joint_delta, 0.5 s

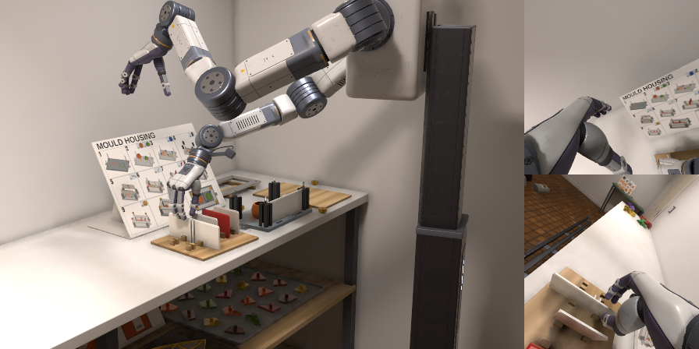R joints 46 1 -69 48 69 -42 -39, 567 96 91, 0 1 -100, 33 95 1, 23, tips 15 28 124, 23 66 126, 7 66 125, -10 40 66, -22 39 59. L joints 59 16 -39 87 27 -94 34, 670 100 427, 0 0 -100, -100 5 0, 96, tips 15 12 123, 21 -106 124, 4 -106 125, -13 -107 122, -28 -104 102. Torso joints 915. Base. Camera -283 1721 666, 35 -90 -25, -93 -36 0

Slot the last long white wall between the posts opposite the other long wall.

R494477505448513513460483t500509500i500490500m500491500r500500500l500500500 B500500500
